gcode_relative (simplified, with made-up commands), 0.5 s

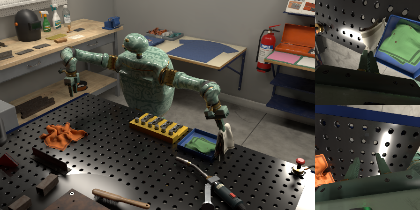R 518 -246 116, 0 0 -100, -94 -33 0, 44. L 426 729 147, -12 38 -92, 0 -93 -38, 3. Base. Camera 1786 1235 1026, -74 -49 -47, -56 83 1

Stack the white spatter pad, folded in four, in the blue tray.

T2 G91 G1 X-1.4 Y-30.4 Z-13.1 A0.0 B0.0 C0.0 S1.5
